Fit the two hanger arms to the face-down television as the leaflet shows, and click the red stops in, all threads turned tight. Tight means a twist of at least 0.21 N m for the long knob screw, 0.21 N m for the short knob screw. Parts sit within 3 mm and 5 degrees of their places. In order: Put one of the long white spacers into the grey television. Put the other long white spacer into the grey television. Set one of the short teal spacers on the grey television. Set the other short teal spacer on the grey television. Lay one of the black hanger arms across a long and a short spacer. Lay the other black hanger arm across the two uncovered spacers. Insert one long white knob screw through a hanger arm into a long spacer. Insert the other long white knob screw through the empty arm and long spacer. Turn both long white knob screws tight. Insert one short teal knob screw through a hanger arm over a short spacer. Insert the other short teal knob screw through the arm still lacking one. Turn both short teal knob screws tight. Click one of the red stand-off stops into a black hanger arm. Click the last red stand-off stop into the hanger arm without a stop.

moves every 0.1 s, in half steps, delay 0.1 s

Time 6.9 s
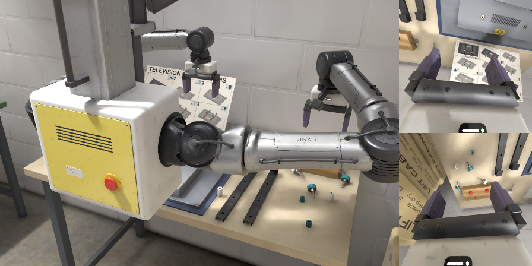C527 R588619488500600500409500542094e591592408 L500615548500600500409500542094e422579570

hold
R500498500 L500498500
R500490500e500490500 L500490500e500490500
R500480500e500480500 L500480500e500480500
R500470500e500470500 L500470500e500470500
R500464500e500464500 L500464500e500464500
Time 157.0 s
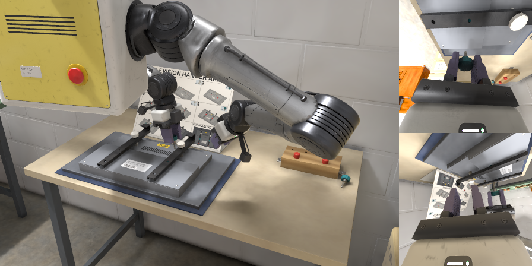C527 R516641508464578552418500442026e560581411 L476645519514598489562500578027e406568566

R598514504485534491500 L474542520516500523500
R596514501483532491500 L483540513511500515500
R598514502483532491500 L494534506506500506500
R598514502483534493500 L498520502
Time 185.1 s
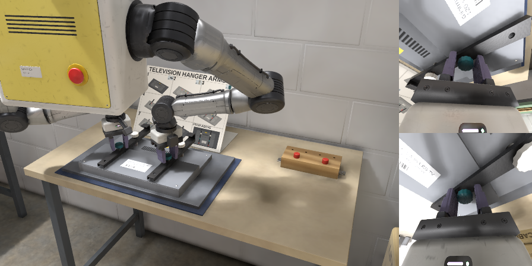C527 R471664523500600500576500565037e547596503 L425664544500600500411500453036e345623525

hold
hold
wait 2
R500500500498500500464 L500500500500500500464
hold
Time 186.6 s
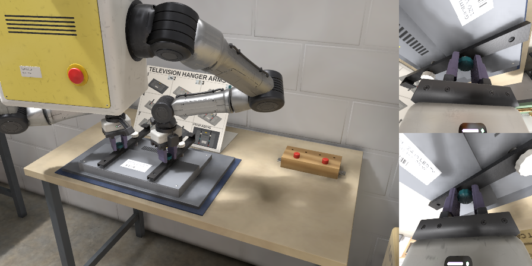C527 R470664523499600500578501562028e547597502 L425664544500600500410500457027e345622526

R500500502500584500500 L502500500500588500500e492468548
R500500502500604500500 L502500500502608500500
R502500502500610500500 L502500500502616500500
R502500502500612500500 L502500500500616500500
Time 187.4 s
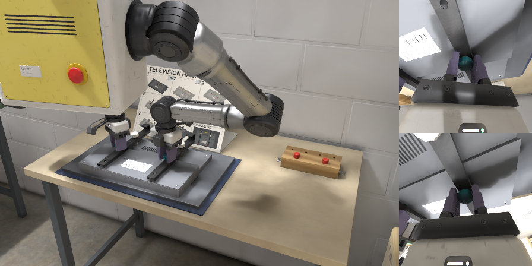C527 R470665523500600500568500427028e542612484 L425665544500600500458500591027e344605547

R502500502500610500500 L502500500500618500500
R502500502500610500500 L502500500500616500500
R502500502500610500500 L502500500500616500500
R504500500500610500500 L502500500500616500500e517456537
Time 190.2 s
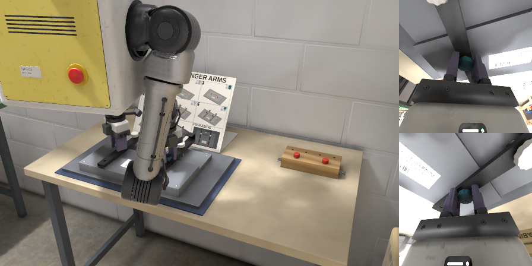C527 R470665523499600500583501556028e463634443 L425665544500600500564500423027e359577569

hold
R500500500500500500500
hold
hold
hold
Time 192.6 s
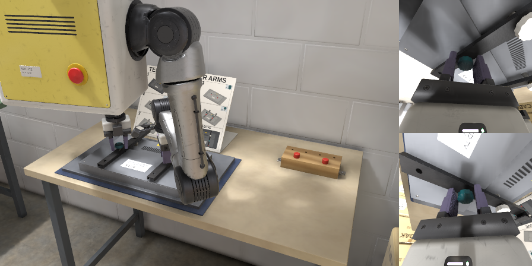C527 R471665523500600500456500590036e504636450 L425665544500600499587500549036e348593558

R498500500500386500500e589478549 L500500500500388500500
R500500502498386502500 L500500500500388500500
R502498500498386500500 L500500500502388500500e490534469
R500498500500386500500 L500500500500388500500
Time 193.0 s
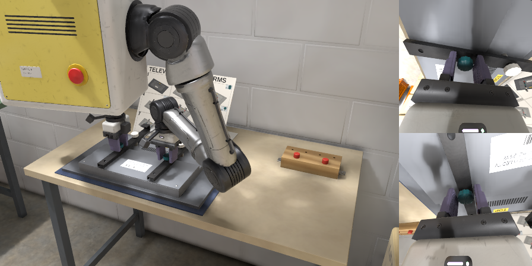C527 R470665523500600500406501534036e518632458 L425665544500600499530500595036e345600552

R498500500500386502500 L500500500500388500500
R498500502500386502500 L500502500500388500500
R500500500500386500500 L500500500500388500500
R500500500500386500500 L500500500500390500500
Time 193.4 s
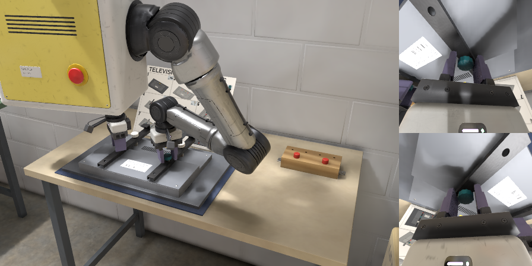C527 R470665523500600500420500440036e534622472 L425665544500600500439500579036e343611541

R500500500500386500500 L502500498500390500500e503536458
R500500500500386500500 L500500500500388500500
R500498502498386500500 L500500502500388500500
R500498502498386500500 L500502498500388500500
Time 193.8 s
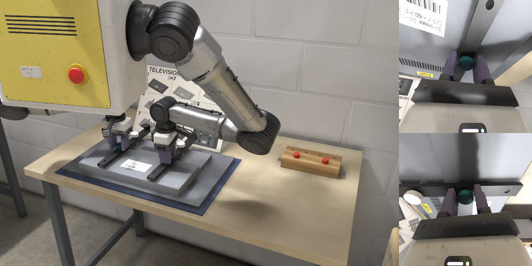C527 R470665523500600501495501400036e541614483 L425664544500600500400500506036e344619531

R500500500500384500500 L500502498500388500500e514536447
R500500498500386500500 L500500500500388500500
R498500500500386500500 L500500502500394502500
R500500502500384500500 L500500500500406502500
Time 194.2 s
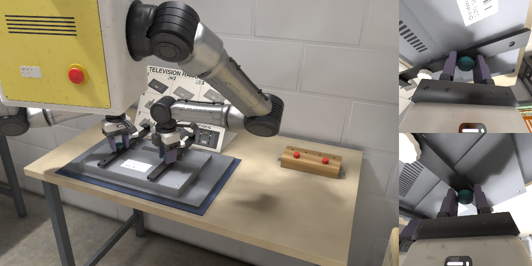C527 R470665523500600500565500424036e544608490 L425665544500600500423500437036e346625522

R500500500500384500500 L500500498502434500500e515518465
R500500500500386500500 L500500500502470500500
R498498500500394500500
R500498502500404500500
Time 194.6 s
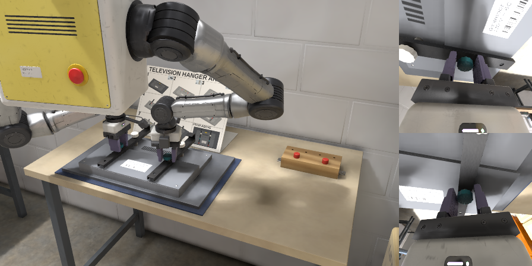C527 R470665523500600500599500512036e547598502 L425665544500600500463500407036e350630514

R500500500500430500500
R500500500500468500500
hold
hold
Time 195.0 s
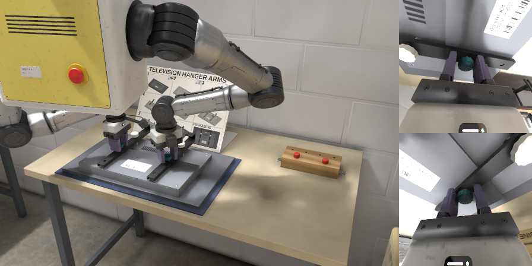C527 R470665523500600501586500551036e547594505 L425665544500600500462500407036e350629514

R500500500498502500464 L500500500500500500464
hold
R500500500500500500500
hold
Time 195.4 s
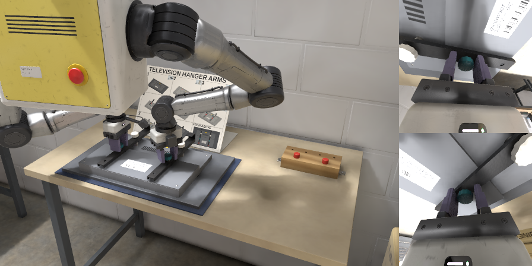C527 R470665523500600500586500551036e547594505 L425665544500600500462500407033e350629514

hold
hold
hold
hold
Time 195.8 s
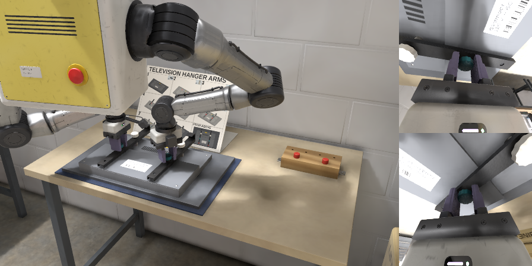C527 R470665523500600500586500551028e547594505 L425665544500600500462500407027e350629514

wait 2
R500500500500504500500 L500500500500502500500
R500500500500520500500 L502500500500518500500
R500500500500540500500 L502500500500542500500
R500500500500572500500 L502500500500574498500
R500500500500600500500 L502500500500600500500e478466556
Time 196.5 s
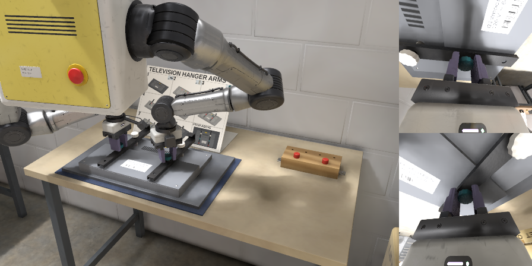C527 R470665523500600500595500530028e547597502 L425665544500600500443500418027e348627519

R500500500500612500500 L502500500500612500500
R500500500500612500500 L502500500500612500500
R500500500500614500500 L502500500500614500500
R500500500500614500500 L502500500500614500500e490458557
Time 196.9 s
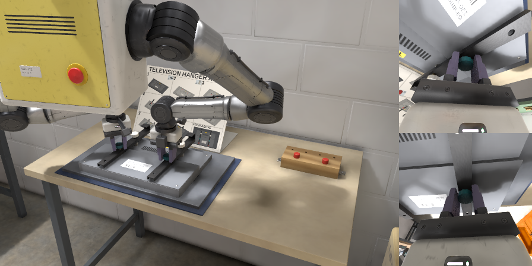C527 R470665523500600500586500449028e545606492 L425665544500600500401500488027e344619531

R500500502500612500500 L502500500500614500500
R500500502500612500500 L502500500500612500500
R500500502500614500500 L502500500500612500500
R500500502500614500500 L502500500500612500500
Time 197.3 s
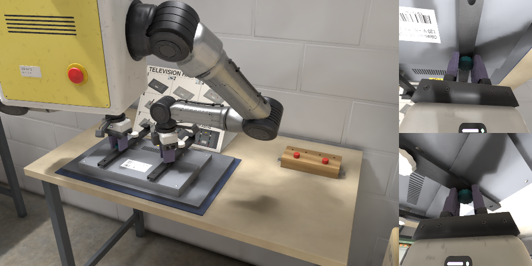C527 R470665523500600500517500401028e541614483 L425665544500600500426500568027e344610542

R500500502500614500500 L502500500500614500500e506458547
R500500502500612500500 L502500500500614500500
R500500502500614500500 L502500500500614500500
R500500502500614500500 L502500500500612500500
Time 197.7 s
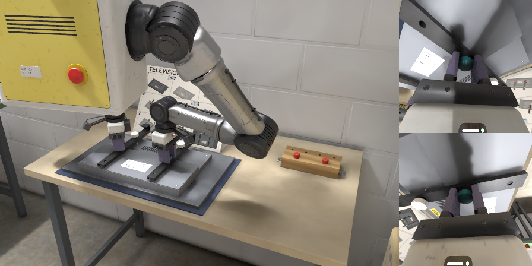C527 R470665523500600500436500423028e535622473 L425665544500600500504500600027e345601551

R500500502500612500500 L502500500500612500500
R500500502500612500500 L502500500500614500500
R502500502502614500500 L502500500500614500500e521456536
R502500502502614500500 L502500500500614500500
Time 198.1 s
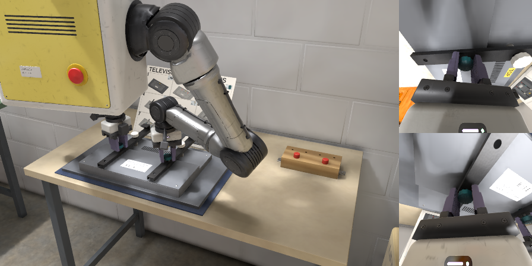C527 R470665523500600499401500488028e527628465 L425665544500600500571500570027e348595557

R502500502500612500500 L502500500500612500500
R502500502500612500500 L502500500500612500500
R502500502500614500500 L502500500500614500500
R502500502500614500500 L502500500500614500500
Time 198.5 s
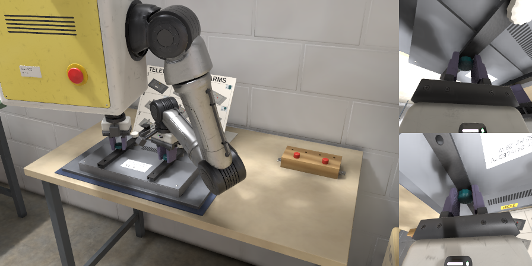C527 R470665523500600499434500575028e506635452 L425665544500600500598500481027e354583565

R502500502500614500500 L502500500500614500500
R502500500500612500500 L502500500500610500500e538452525
R502500500500612500500e400502474 L502500500500602500500
R502500500500610500500 L502500500500586500500
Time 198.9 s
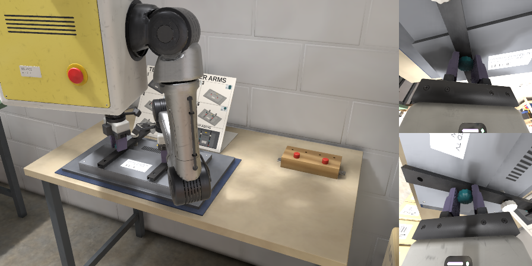C527 R470665523499600500514500599028e484637444 L425665544500600500551500414027e362573570

R502500500500602500500e405492489 L502500500500550500500
R502502500500584500500 L502500500500516500500
R502502500500550500500
hold
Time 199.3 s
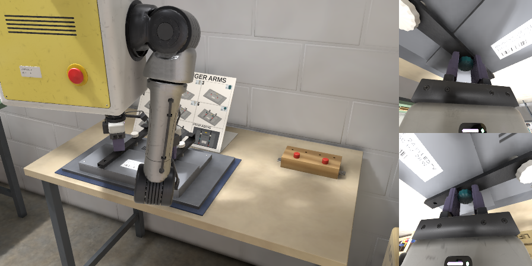C527 R470665523499600500575500566028e467635443 L425665544500600500522500402027e365571571

hold
hold
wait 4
R502500500500500500500
hold
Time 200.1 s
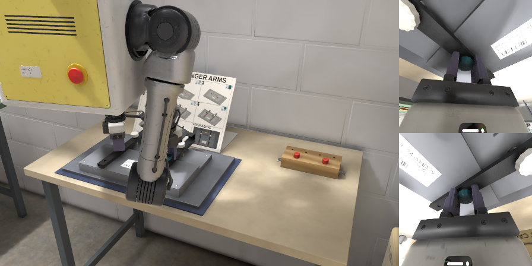C527 R470665523499600500577500564028e466635443 L425665544500600500522500402027e365571571

hold
hold
R502500500500498500510 L504500500500500500510
R502500500500498500509 L504500500500500500509
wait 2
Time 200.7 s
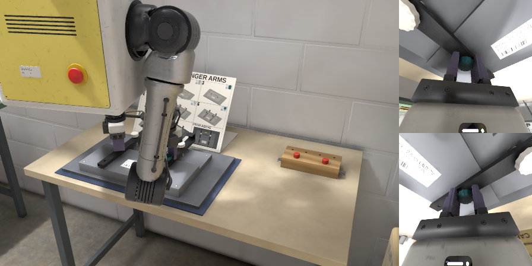C527 R470665523499600500578500563037e466635443 L425665544500600500522500402027e365571571

hold
hold
hold
hold
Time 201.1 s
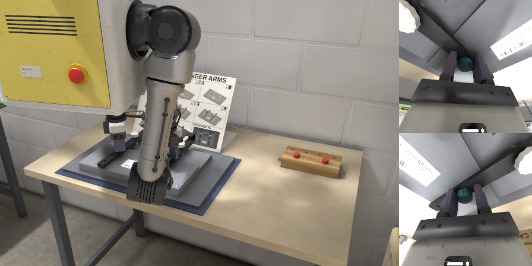C527 R470665523499600500577500564037e466635443 L425665544500600500522500402036e365571571

R500500500500492500500 L500500500500492500500
R500500500500472500500 L500500500500474500500
R500500500500448500500 L500500500500450500500
R500500500500418500500e582512506 L500500500500418500500
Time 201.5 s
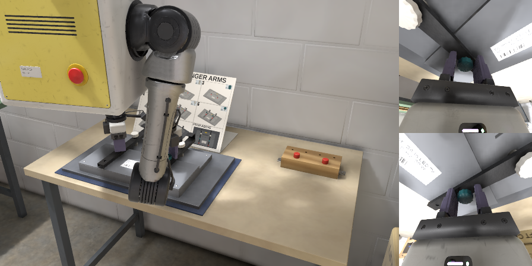C527 R470665523499600500567500574037e472636443 L425665544500600500535500406036e363573570

R500500500500396500500 L500500500500396500500
R502500500500386500500 L500500500500386500500
R500500500500386500500e606496528 L500500500500386500500
R500500500500388500500 L500500500500386500500
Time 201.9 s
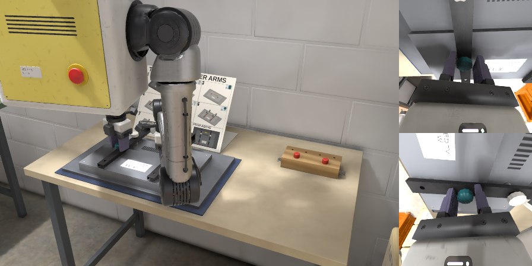C527 R470665523500600500494500600037e494637447 L425665544500600499591500459036e355583565

R502500500500388500500 L500500500502386500500
R500500502500386500500 L500502498502386500500
R500500502498386500500 L500502500500386500500
R500500500498386502500e582472552 L500500500500386500500
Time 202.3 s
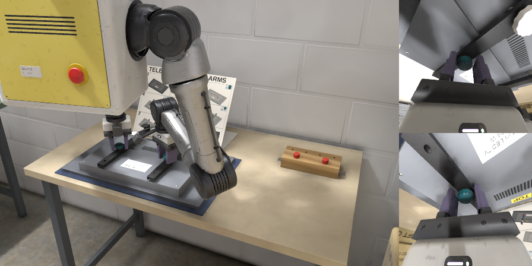C527 R470665523501600500420501560037e514633456 L425665544500600500590500543036e349593559

R500500500500388502500 L500500500500386500500
R500500500500386500500 L500500500500386500500e486538469
R498500500500388500500 L500500500500386500500
R500498502500388500500 L500500500500386500500
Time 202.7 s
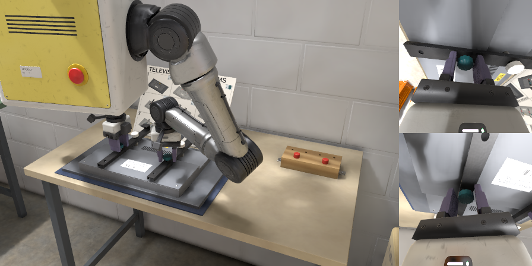C527 R470665523501600500402501478037e529626467 L425665544500600500525500597036e345602551

R500500500498386500500 L500502500500386500500
R500500500498386500500 L500502500500386500500
R500500502500388500500 L500500500500386500500e497534460
R500500500500388500500 L502500500500386500500
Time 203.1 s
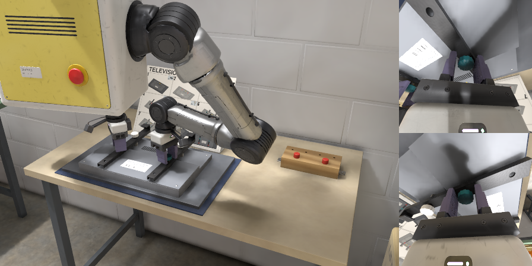C527 R470665523501600500453501412037e538618478 L425665544500600500442500581036e344610542

R500500500498386500500 L500500500500386500500
R500500500498386500500 L500500498500386500500
R500498500500388500500 L500500500502386500500e506538452
R500498500500388502500 L500500500502386500500
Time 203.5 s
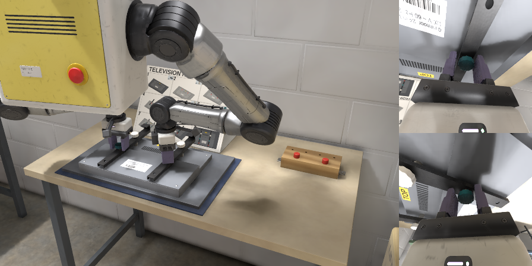C527 R470665523501600500537500407037e543610488 L425665544500600500400500508036e344619531

R500500500500386502500 L500500500500386500500
R500500500500386500500 L500500498500388500500
R500500500500386500500 L500502500500392500500e520532445
R498500502500386500500 L500500500500402500500
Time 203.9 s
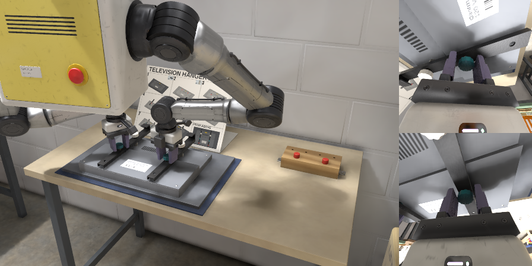C527 R470665523500600500595500468037e546602497 L425665544500600500429500430036e348627519

R500500502500390500500 L500500500500424500500
R500498500500402500500 L500500500500460500500
R500498498500426500500
R498500500500460500500
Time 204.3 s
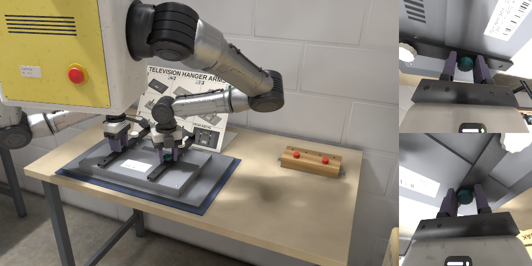C527 R470665523500600500590500544037e547594505 L425665544500600500468500405036e351630512

hold
R500500500
hold
L500500500
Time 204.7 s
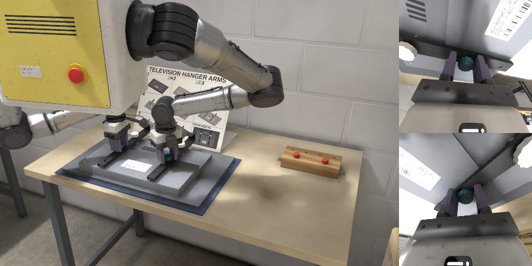C527 R470665523500600500585500553037e546594506 L425665544500600500467500405036e351630512

hold
hold
L498500500
hold
hold
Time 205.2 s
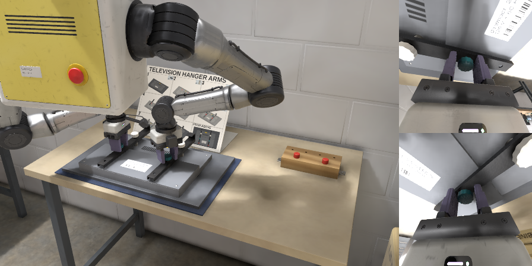C527 R470665523500600500585500553037e546594506 L425665544500600500467500406036e350630512

hold
R500500500500500500464 L500500500500500500464
hold
hold
hold
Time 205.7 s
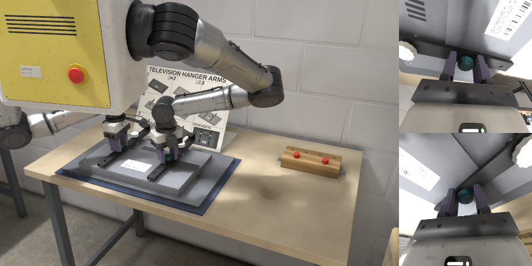C527 R470665523500600500585500553029e546594506 L425665544500600500467500406036e350630512

hold
hold
hold
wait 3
R500500500500508500500 L500500500500508500500
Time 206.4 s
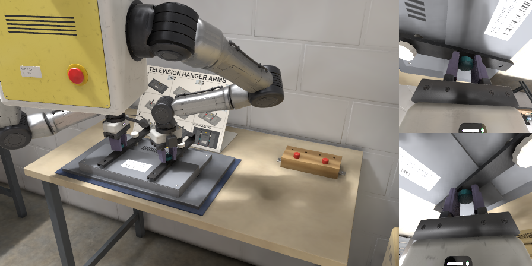C527 R470665523500600500585500553028e546594506 L425665544500600500467500406027e350630512

R500500500500526500500 L500500500500524500500
R500500500500550500500 L500500500502550500500e485484533
R500500500500582500500 L500500500502582500500
R500500500500604500500 L502500500502604500500
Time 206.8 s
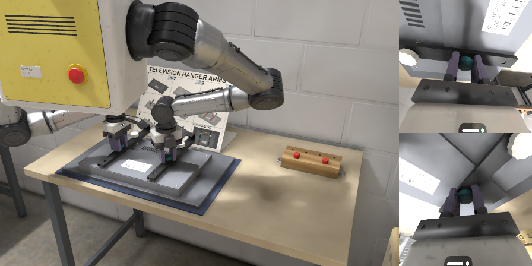C527 R470665523500600500596500527028e547598501 L425665544500600500442500419027e347627519

R500500500500612500500 L502500500500612500500e481462563
R500500500500614500500 L502500500500612500500
R500500500500614500500 L502500500500614500500
R500500500500614500500 L502500500500614500500
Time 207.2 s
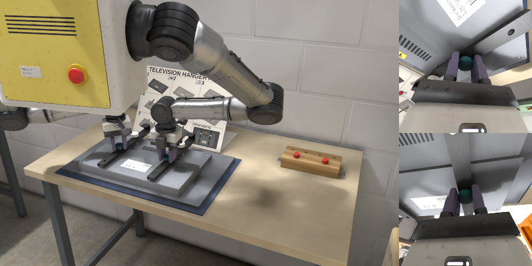C527 R470665523500600500589500454028e546604494 L425665544500600500402500478027e345621529

R500500500500614500500 L502500500500612500500e494458552
R500500500500614500500 L502500500500612500500
R500500500500614500500 L502500500500612500500
R500500502500614500500 L502500500500612500500
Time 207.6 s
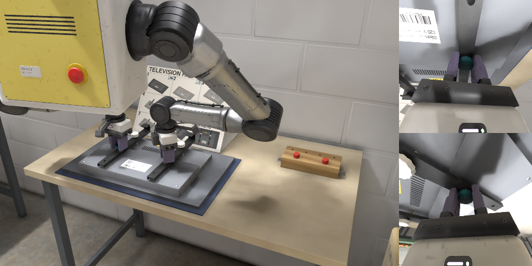C527 R470665523501600500512500401028e541614482 L425665544500600500427500568027e344610542

R500500502500614500500 L502500500500614500500
R500500502502614500500 L502500500500614500500e509458545
R500500502502612500500 L502500500500612500500
R500500502502612500500 L502500500500612500500
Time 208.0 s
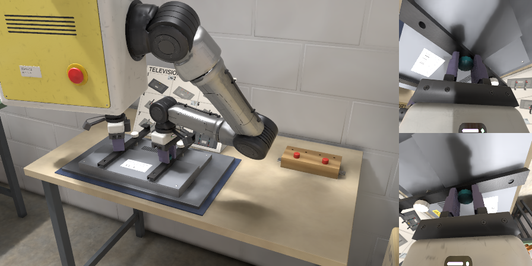C527 R470665523501600500432500427028e534622472 L425665544500600500505500600027e345601552

R500500502502614500500 L502500500500612500500
R500500502502614500500 L502500500500614500500
R500500502502614500500 L502500500500614500500
R500500502502614500500 L502500498500614500500e523456534
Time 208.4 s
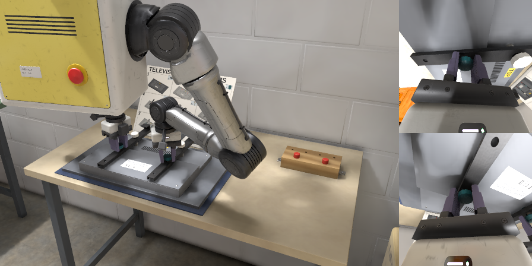C527 R470665523500600499400500504028e522630461 L425665544500600500579500562027e349593559

R500500502502614500500 L502500498500612500500
R502500502500614500500 L502500498500614500500
R502500502500612500500 L502500498500612500500
R502500502502614500500 L502500498500612500500
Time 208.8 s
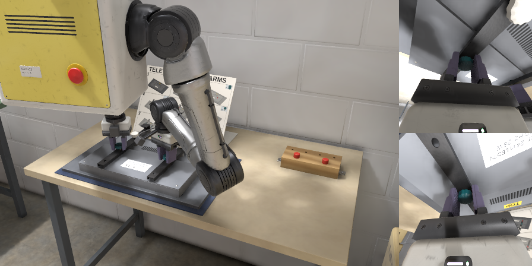C527 R470665523500600499431500572028e510635453 L425665544500600500600500491027e353585564

R502500502502614500500 L500500498500614500500
R502500500500614500500e402506470 L500500500500610500500
R502500500500614500500 L500500500500598500500
R502500500500608500500 L500500500500574500500
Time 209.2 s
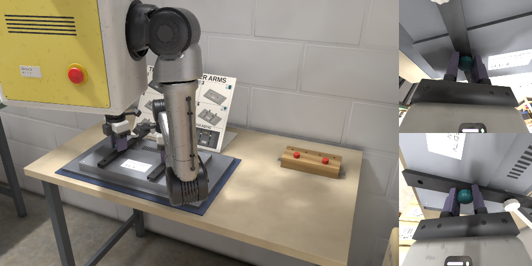C527 R470665523499600500511501599028e488637445 L425665544500600500559500419027e360576569

R502500500500598500500e409490489 L500500500500538500500
R502500500500574500500
R502500500500538500500
hold
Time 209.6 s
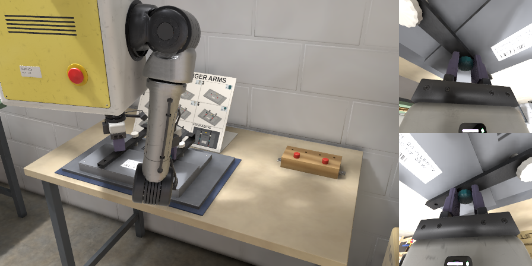C527 R470665523499600500573501568028e468635443 L425665544500600500528500404027e364572571

hold
R502500500500500500500
hold
hold
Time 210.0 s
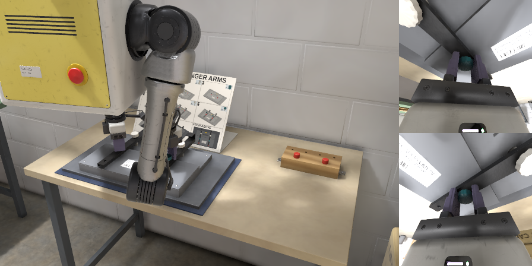C527 R470665523499600500578501563028e466635443 L425665544500600500528500404027e364572571

hold
R502500500500498500510 L500500500500500500510
R502500500500498500509 L500500500500500500509
hold
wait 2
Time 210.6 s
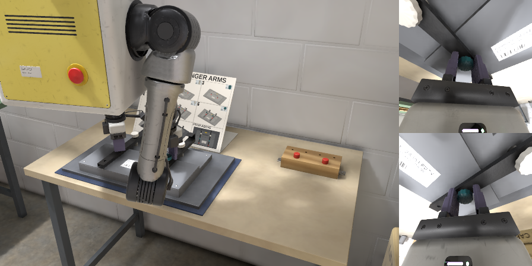C527 R471665523499600500578501563037e467635443 L425665544500600500528500404037e363572571

hold
R498500500
R498500500500486500500 L502500500500488500500
R500500500500466500500 L500500500500468500500
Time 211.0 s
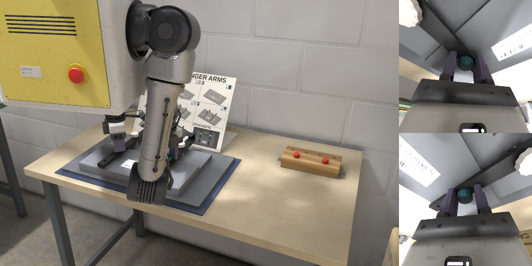C527 R470665523499600500576501565037e467635443 L425665544500600500529500404036e363572571

R502500500500436500500 L500500500500440500500
R500500500500406500500e594512509 L502500498500412500500
R500500500500388500500 L502500500500394500500
R502500500500384500500 L502500500500390500500
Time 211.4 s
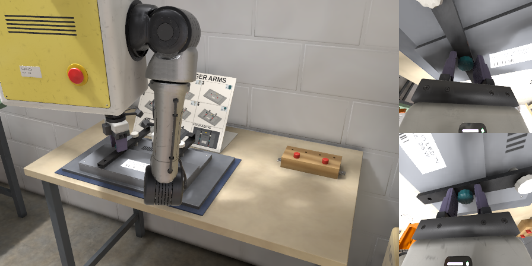C527 R470665523500600500530500595037e485637445 L425665544500600500574500432036e357580567

R500500500500384500500e608494530 L498502500500390500500
R498500500500384500500 L498502500500390500500
R500500502500384502500 L500500500500388500500
R500500502498384502500 L500500500500388500500
